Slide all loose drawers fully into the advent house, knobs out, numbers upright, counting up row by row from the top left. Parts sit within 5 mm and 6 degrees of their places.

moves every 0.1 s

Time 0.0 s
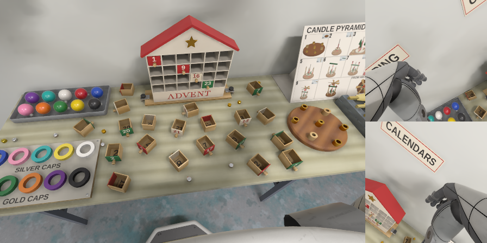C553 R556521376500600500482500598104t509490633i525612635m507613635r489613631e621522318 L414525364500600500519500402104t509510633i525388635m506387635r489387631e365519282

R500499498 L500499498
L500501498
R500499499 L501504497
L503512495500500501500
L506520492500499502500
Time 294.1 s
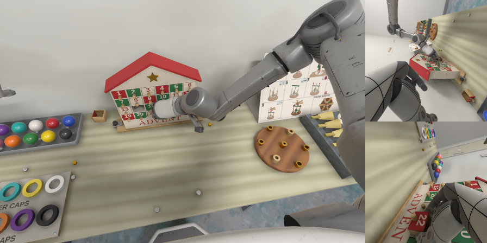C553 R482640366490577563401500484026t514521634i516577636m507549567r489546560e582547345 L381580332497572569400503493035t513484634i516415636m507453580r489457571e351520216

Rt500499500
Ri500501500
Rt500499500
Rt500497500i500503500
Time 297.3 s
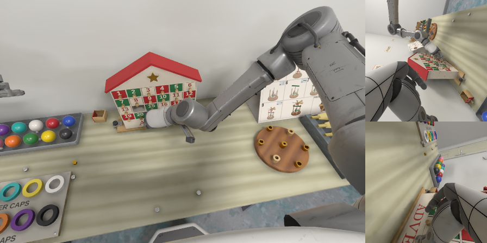C553 R476643358490577563401500484034t513516634i516585635m506547580r489543571e575552346 L383584336497575566400502493042t512489634i516409636m507453580r489457571e350519223

R523472499 L517528527493500500500
R530467502 L518532531492500500500
R537463505499500500500t500500499 L520535533492500500500
R541462507 L521536534492500500500
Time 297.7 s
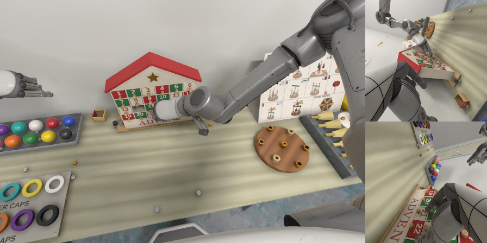C553 R487631359490577563401500484034t513516634i516585635m506547580r489543571e587540343 L389598348498582557400502494044t512490634i516408636m507453580r489457571e351519244

R543462508499501500500e543464478 L521536534492500500500
R545464509e543466474 L520536535491500501500
R546465509 L519536535491500501500
R547467509 L519536534492500501500
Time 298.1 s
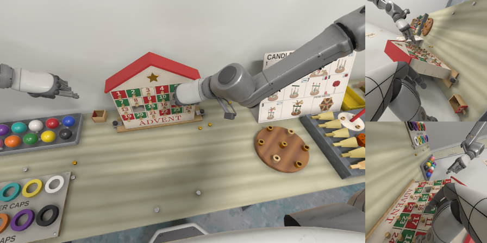C553 R504616363490578562401500485034t513516634i516585635m506547580r489543571e605526332 L397614362498589546400501494044t512490634i516408636m507453580r489457571e356525268

R548468510499501500500 L519537533492500501500
R549469510 L518537532493500501500
R550471510 L515536525494500500500
R550473510 L510532517496500500500
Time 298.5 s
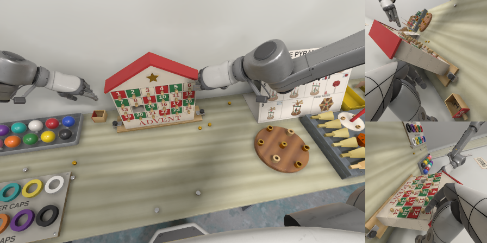C553 R524604366491578562401499486034t513516634i516585635m506547580r489543571e622518315 L404630375498593536400500494044t512490634i516408636m507453580r489457571e365534287

R550472510499501500500 L505525509
R550472510 L502518504
R550472510 L500510500
R550472511499501499500e518495466 L500503499
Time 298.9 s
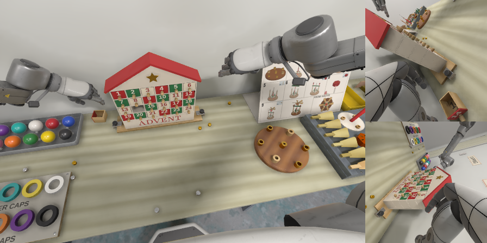C553 R544593371490579561401499486034t513516634i516585635m506547580r489543571e634513297 L405638378498594534400500494044t512490634i516408636m507453580r489457571e368541292

R550472511e517503469 L500499499500500501500
R550474511e516510473
R545476510e513510478
R540480508499501499500
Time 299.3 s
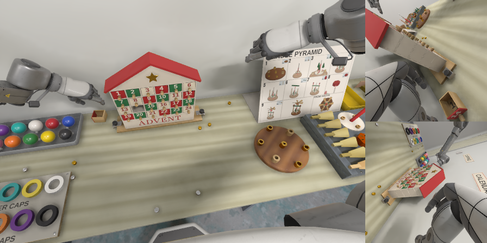C553 R561583375491579561401499487034t513516634i516585635m506547580r489543571e641516284 L405638378497594534400499494044t512490634i516408636m507453580r489457571e368541292

R529484506
R519488504
R509493502
R503497500500501500500
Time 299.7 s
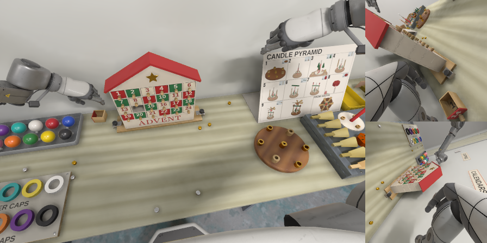C553 R572577377492580560401499487034t513516634i516585635m506547580r489543571e643517280 L405638378497594534400499494044t512490634i516408636m507453580r489457571e368541292

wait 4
R499499498 L500499499
hold
hold
hold
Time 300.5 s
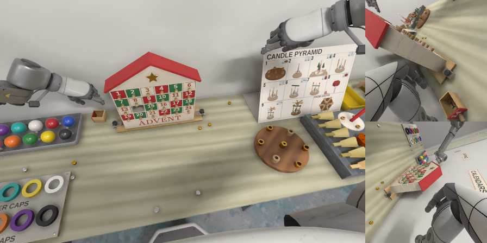C553 R572577377492580560401499488034t513516634i516585635m506547580r489543571e643517280 L405638378497594534400499494044t512490634i516408636m507453580r489457571e368541292

L500505498
L499513498500500499500
L499523498
L498529498t500498500
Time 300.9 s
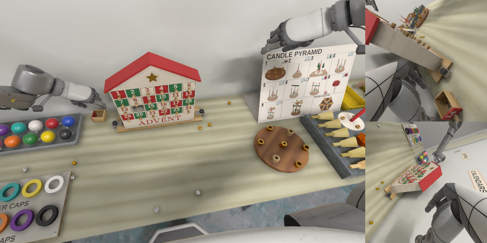C553 R572577377492580560401499488034t513516634i516585635m506547580r489543571e643517280 L405645377498594534400500494044t512490634i516408636m507453580r489457571e368545293

L499531498t501495500i500503500
L499528498t501491500i500507500e506524506
R499498498 L500521499t501490500i500510500e506519505
L500514499t501492500i500511500e505513504
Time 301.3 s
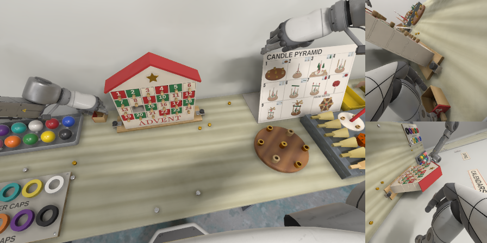C553 R572577377492580560401499488034t513516634i516585635m506547580r489543571e643517280 L405655377498594533400500495033t513482634i516414636m507453580r489457571e370554294

L500508498t499502500i500502500e503509502
Lt500497499i501506499m500500499r500500499e502504501
Lt500490498i501510498m500500496r500500497
L500499499t501486498i502512498
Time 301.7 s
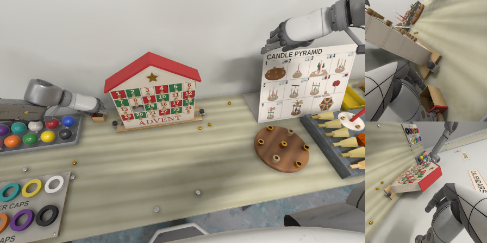C553 R572577377492580560401499488034t513516634i516585635m506547580r489543571e643517280 L405657377498594534400500494030t513482634i516418635m507452577r489457569e370556294

Lt500487498i501511498m500500497r500500497
Lt501485498i501514498m500500497r500500497
Lt501485498m500500497r500500497
Lt501485498m500500497r500500497
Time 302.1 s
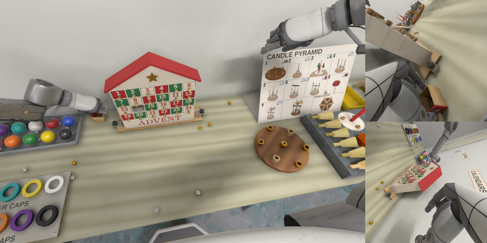C553 R572577377492580560401499488034t513516634i516585635m506547580r489543571e643517280 L405657377498594534400500494030t513481634i516418635m507452574r489457566e370556295

Lt501485498m500500497r500499497
Lt501485498m500500497r500499497
L500498499t501485498m500500497r500499497
L500492499t501486498m500500497
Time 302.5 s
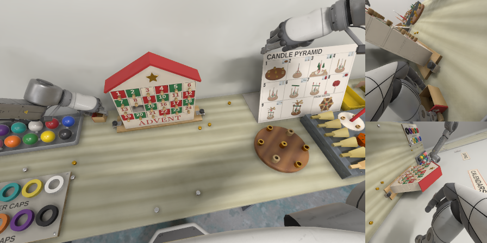C553 R572577377492580560401499488034t513516634i516585635m506547580r489543571e643517280 L405657377498594534400500494030t513481634i516418635m507452570r489455562e370555294

L499484499500499500500t501486498m500499497r500499498
L499475497500497500500t501486498
L500471494500495499500t501486498r500498499
L501474491501491499500t501486498
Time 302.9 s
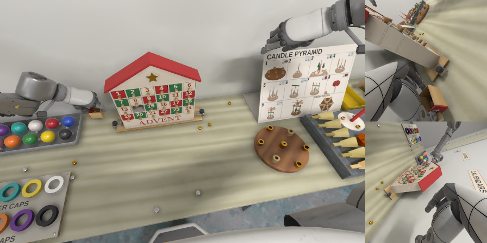C553 R572577377492580560401499488034t513516634i516585635m506547580r489543571e643517280 L405647376497594534401500489030t513481634i516418635m507451567r489454560e368548292

L501483488500487500500t501486498
L501492484500481500500t501486498
L502497480500476500500t501486498
L502499477500473499500t501486498
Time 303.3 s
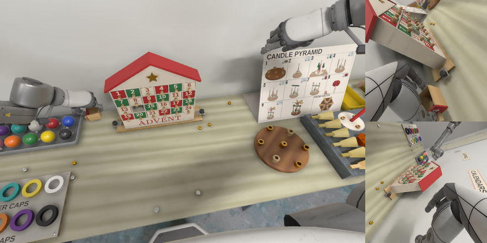C553 R572577377492580560401499488034t513516634i516585635m506547580r489543571e643517280 L405644370487594531408500461030t513481634i516418635m507451567r489453560e362543284

L502500476500472500500t501486498
L502500476501471500500t501486498
L502500476501471500500t501486498
L501500477500472500500t501486498
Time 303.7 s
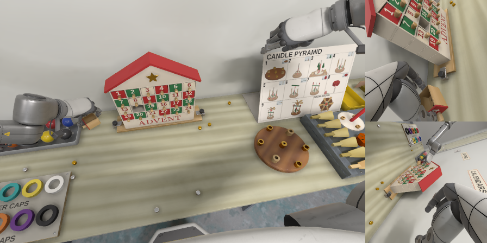C553 R572577377492580560401499488034t513516634i516585635m506547580r489543571e643517280 L406644360476594524431501427030t513481634i516418635m507451567r489453560e356545275

L501500479500473500500t501486498
L501504483501478500500t501486498
L501510486501483501500t501486498
L500519490500488501500t501486498
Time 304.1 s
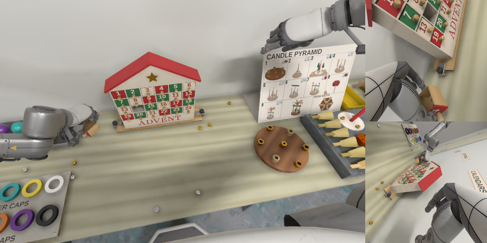C553 R572577377492580560401499488034t513516634i516585635m506547580r489543571e643517281 L406647353470594516455501411030t513481634i516418635m507451567r489453560e355551272

L500526494500493501500t501486498
L500526497500497500500t501486498
L500519498t501486498
L500510499t501486498
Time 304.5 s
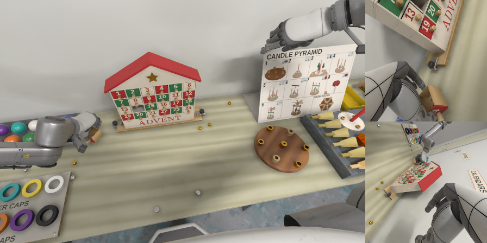C553 R572577377492580560401499488034t513516634i516585635m506547580r489543571e643517280 L406656352469594514459501409030t513481634i516418635m507451567r489453560e356559273

Lt501486498
Lt501486498
Lt501486498
Lt500489498i501511498
Lt500496500i500504500
Lt500501500i500499500
hold
Lt500501500i500499500
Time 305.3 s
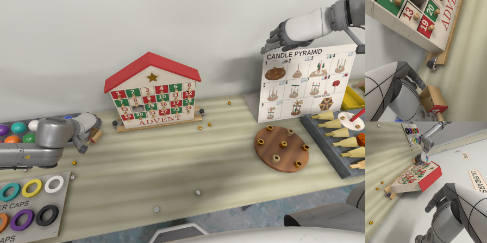C553 R572577377492580560401499488034t513516634i516585635m506547580r489543571e643517281 L406657352469594515459501409033t513482634i516416636m507451567r489453560e356560273

hold
Lt499503500i500497500
Lt499505500i500495500m500501504r500501503
Lt499504500i500496500m500501506r500501505
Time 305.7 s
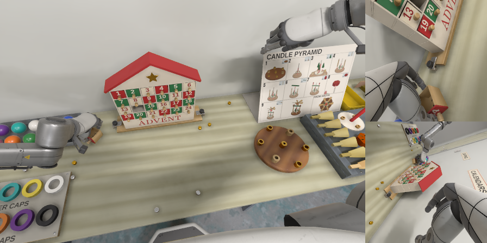C553 R572577377492580560401499488034t513516634i516585635m506547580r489543571e643517281 L406657352469594515459501409038t513486634i516412636m507452570r489454562e356560273

Lt500502500m500500506r500501506
L500498499m500500507r500501506
L500492499m500500506r500501505
L499484499m500501505r500502504
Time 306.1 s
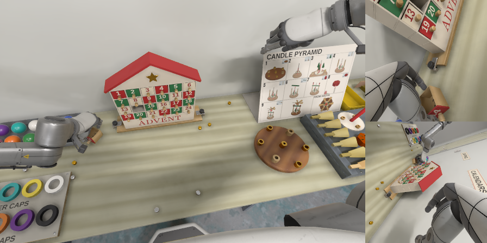C553 R572577377492580560401499488034t513516634i516585635m506547580r489543571e643517280 L406655352469594515459501409039t512487634i516411636m507453578r489455569e356559273

L499475499e498479500
L500470499500502501500r500501502
L500472499500506501500r500500501
L500480498501510501500i501501500m499500501
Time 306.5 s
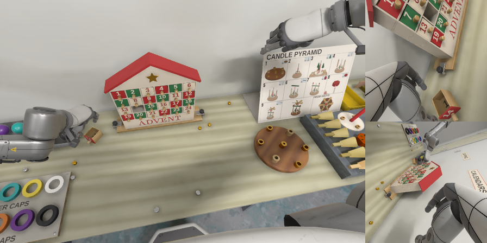C553 R572577377492580560401499488034t513516634i516585635m506547580r489543571e642517281 L406645352469594516454500411039t512487634i516411636m507453579r489457571e354551272

L499488498501515502500i501502500
R499499499 L499493498501519503500t500494499i501507499m500500499r500500498
L498495498502522503500t500499500i499500500m500499500r499500500
L498496497503524502500i500498500r500500501
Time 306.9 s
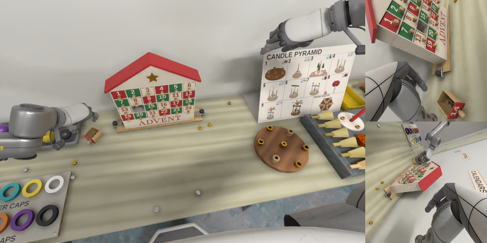C553 R572578377492580560401499488034t513516634i516585635m506547580r489543571e643517281 L406642352471592527432500427035t513485634i516415635m507453580r489457571e353546268

L498496495503525502500m500500501r500500501
L497494495503525502500
L497493494503525502500
L496492494503524501500
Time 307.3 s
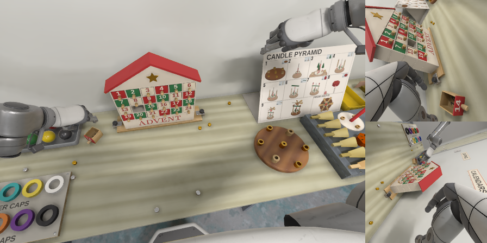C553 R572577377492580560401499488034t513516634i516585635m506547580r489543571e643517281 L405639351480589540410500455037t513486634i517412635m507453580r489457571e351544263

L496491494503524501500
L496490494503525501500
L496490495503525501500
L495491495504525500500
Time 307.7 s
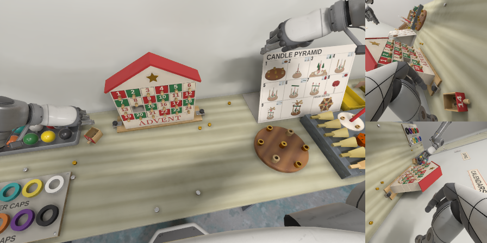C553 R572577377492580560401499488034t513516634i516585635m506547580r489543571e643517281 L404636349493587548401500485038t513486634i517412635m507453580r489457571e350541261

L495492496504524500500
L495493496503524500500
L497495497503524500500
L497497497503522499500
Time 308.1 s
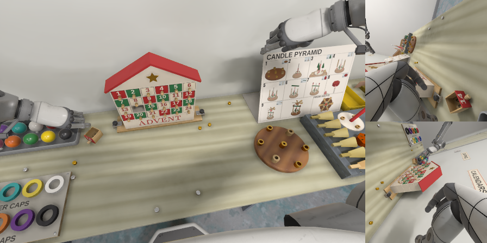C553 R572577377492580560401499488034t513516634i516585635m506547580r489543571e643517281 L403633348512584552403500524038t513486634i517412635m507453580r489457571e351542262

L498503498502518499500
L498508498502514499500
L499514499501509500500
L499515499501505500500
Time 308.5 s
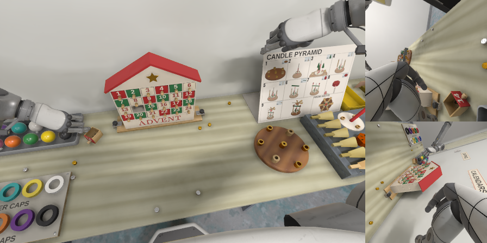C553 R572577377492580560401499488034t513516634i516585635m506547580r489543571e643517281 L403637347523583551409500541038t513486634i517412635m507453580r489457571e352545265

L499510499
hold
hold
hold
L501506500500501500500
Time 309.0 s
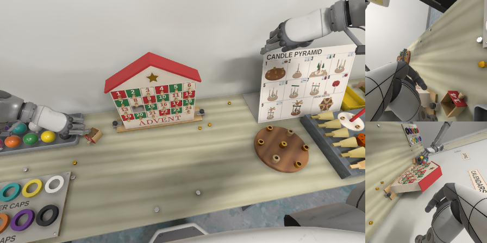C553 R572577377492580560401499488034t513516634i516585635m506547580r489543571e643517281 L403639347523583551409500541038t513486634i517412635m507453580r489457571e352547266

L500513500
L500523500499501500500
L500529500t500499500i499502500
L500530500500501500500t501495500i500505500
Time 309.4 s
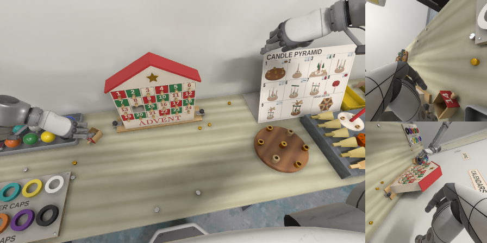C553 R572578377492580560401499488034t513516634i516585635m506547580r489543571e643517281 L403647348524583550410501543037t513486634i516412635m507453580r489457571e353553269

L500527499t502492500i500508500
L500521499t502490500i500510500
L501515498t502491500i500505500
L500507499t501497500
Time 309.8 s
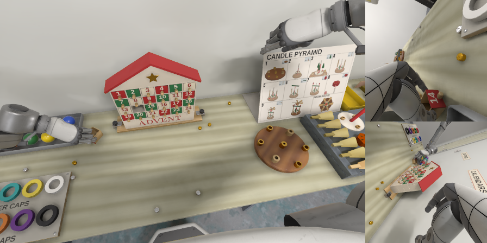C553 R572577377492580560401499488034t513516634i516585635m506547580r489543571e643517281 L403657348525583550410501543025t514478634i516420636m507453580r489457571e355560271

Lt500499499i501506499m500500499r500500499
Lt500494498i501512498m500500497r500500497
Lt500489498i501516497m500500496
Lt500487498i501513498r500500497
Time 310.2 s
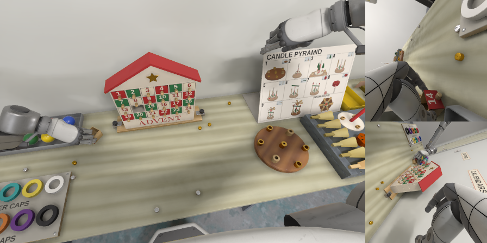C553 R572577377492580560401499488034t513516634i516585635m506547580r489543571e643517281 L403658348525583550410500543025t514479634i516423635m507453578r489456569e355561271

Lt501484497i501514497m500500497r500500497
Lt501484497m500500497r500500497
Lt501484497i502514497m500500497r500500497
Lt501485497m500500497r500499497
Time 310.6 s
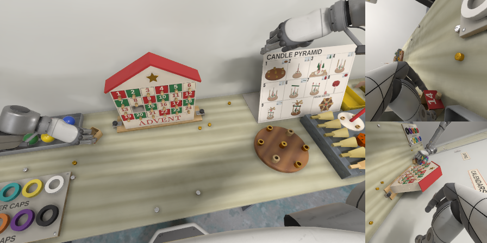C553 R572577377492580560401499488034t513516634i516585635m506547580r489543571e643517281 L403657348524583550410500543024t514478634i516423635m507453574r489456565e355561271

Lt501485497m500500497r500499497
Lt501485497m500500497r500499497
L500493499t501485497m500500497
L501485499t500485497m500499497r500499498
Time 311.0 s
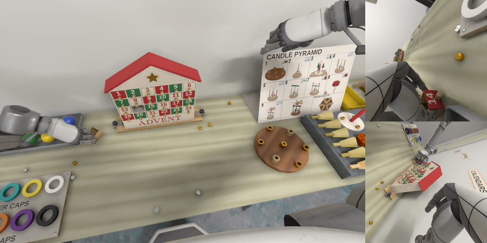C553 R572577377492580560401499488034t513516634i516585635m506547580r489543571e643517281 L403657348524583550410500543024t514478634i517423635m507453570r489455562e355560271

L503475499500499501500t501485497
L507470498499498501500t501485497r500498499
L516470498499496500500t501485497m500499499
L525474497498494500500t501485498
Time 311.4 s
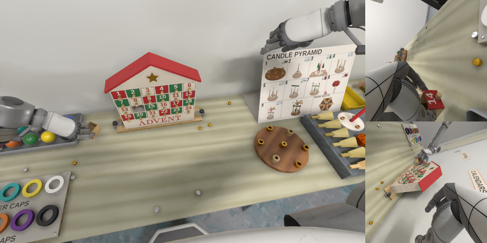C553 R572577377492580560401499488034t513516634i516585635m506547580r489543571e643517281 L406646348522584550409500541025t514478634i517423635m507452568r489453560e353552269

L535479497497492501500t501485498
L544482497496490501500t501485497
L550484496496489501500t501485497
L552483496496488501500t501485497
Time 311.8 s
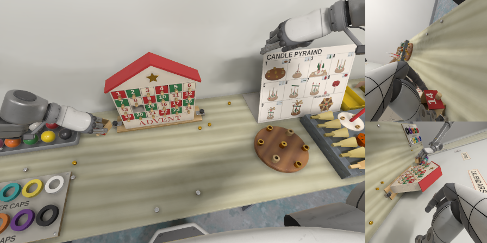C553 R572578377492580560401499488034t513516634i516585635m506547580r489543571e643517281 L423639347514587548404500528025t514478634i517423635m507451567r489453560e355546272

L553482496496488500500t501486497
L553483496496488500500t501485497
L551484495496488500500t501485497
L548484496496489500500t501485497
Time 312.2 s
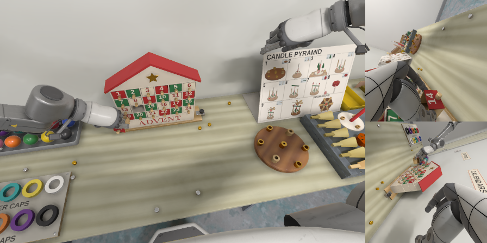C553 R572578377492580560401499488034t513516634i516585635m506547580r489543571e643517281 L444632345504589545401500510025t514478634i517423635m507451567r489453560e362537284

L541486499496490500500t501485497
L532489502497492500500t501485497
L519492506498495500500t501485497
L510495508t501485497
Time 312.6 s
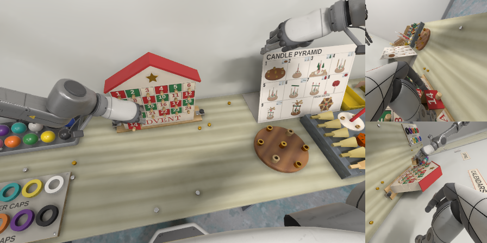C553 R572578377492580560401499488034t513516634i516585635m506547580r489543571e642517280 L457628346499591541400500498025t514478634i517423635m507451567r489453560e372529294

L503497505500499499500t501485497
L500499501t501485497
Lt501485497
Lt501485497
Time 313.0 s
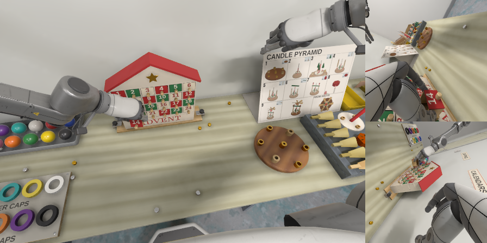C553 R572577377492580560401499488034t513516634i516585635m506547580r489543571e643517280 L458628348499592540400500497025t514478634i517423635m507451567r489453560e373529295

Lt501485497
L499499502501501500500t501485497
L498498505t501485497
L497498508t501485497
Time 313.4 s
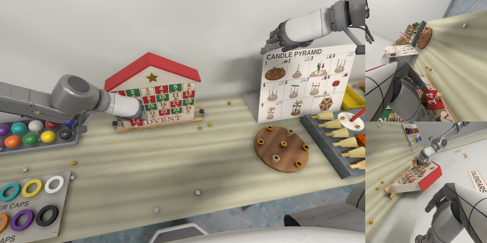C553 R572578377492580560401499488034t513516634i516585635m506547580r489543571e642517280 L458627350500591541400500498025t514478634i517423635m507451567r489453560e373529295

L497499509t501485497
L497499507t501485497
L498499504t501485497
L498498502501499500500t501485497
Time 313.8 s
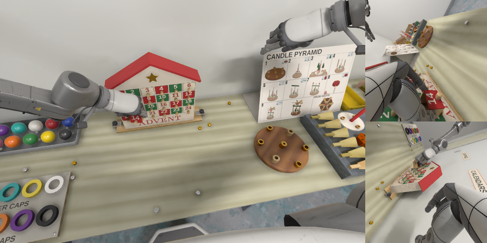C553 R572578377492580560401499488034t513516634i516585635m506547580r489543571e642517280 L457627353500591541400500498025t514478634i517423635m507451567r489453560e373529296

L498498501502498500500t501485497
L500499500505495500500t501485497
L502501500508492500500t501485497
L503503500510491501500t501485497
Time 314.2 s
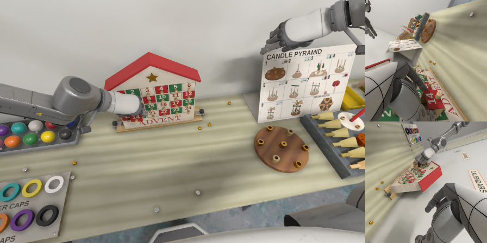C553 R572578377492580560401499488034t513516634i516585635m506547580r489543571e642517280 L457627354496588548401501490025t514478634i517423635m507451567r489453560e372531296

L504504501510491501500t501485497e500517503
L503503503508492501500t501485497e500516503
L501502505505495501500t501485497
L499501508t501485497
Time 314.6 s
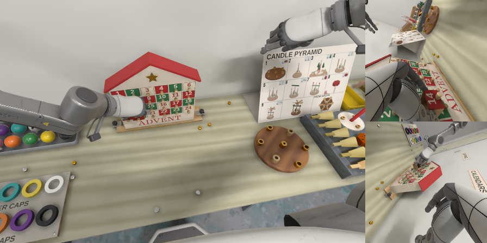C553 R572577377492580560401499488034t513516634i516585635m506547580r489543571e642517280 L458628356489583555402500481025t514478634i517423635m507451567r489453560e373536297

L497500510t501485497
L497500511t501485497
L497499509t501485497
L498499505t501485497
